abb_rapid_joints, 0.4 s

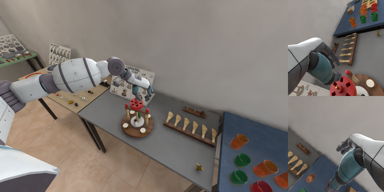R joints 1 114 15 120 91 -55 42, 559 -409 1332, 0 0 -100, 100 0 0, 119, tips 21 -14 152, 30 130 154, 6 130 155. L joints 67 62 -65 111 91 -54 -23, 601 193 1068, 4 -7 -100, -42 90 -8, 19, tips 22 -39 153, 33 -78 155, 9 -78 154. Torso joints 569. Base. Head 18 42. Camera 104 26 1556, 71 23 -67, 31 -95 0
T_ROB_R: MoveAbsJ [0.6,113.6,15.0,120.0,90.7,-55.5,41.7], vmax, fine, tool0;
T_ROB_R: g_MoveTo 119.0;
T_ROB_R: Set_thumb [21.3,-13.5,151.9];
T_ROB_R: Set_index [29.9,129.6,153.6];
T_ROB_R: Set_middle [5.7,130.3,154.5];
T_ROB_L: MoveAbsJ [66.6,61.6,-65.2,111.3,91.2,-53.7,-23.2], vmax, fine, tool0;
T_ROB_L: g_MoveTo 18.8;
T_ROB_L: Set_thumb [21.9,-38.9,152.8];
T_ROB_L: Set_index [33.4,-78.2,154.6];
T_ROB_L: Set_middle [8.6,-78.1,154.2];
Set_torso [569.0];
Set_base [0.0,0.0,0.0];
Set_head [18.0,42.0];

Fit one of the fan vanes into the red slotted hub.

T_ROB_R: MoveAbsJ [1.1,113.4,14.9,120.2,90.7,-55.7,41.7], vmax, fine, tool0;
T_ROB_R: Set_thumb [21.3,-13.4,152.0];
T_ROB_L: MoveAbsJ [67.4,51.2,-68.5,108.0,90.3,-53.6,-24.7], vmax, fine, tool0;
T_ROB_L: g_MoveTo 18.3;
T_ROB_L: Set_thumb [21.5,-38.3,152.9];
T_ROB_L: Set_index [33.4,-77.0,154.7];
T_ROB_L: Set_middle [9.6,-78.0,154.3];
Set_torso [568.2];
Set_base [0.1,0.0,0.0];
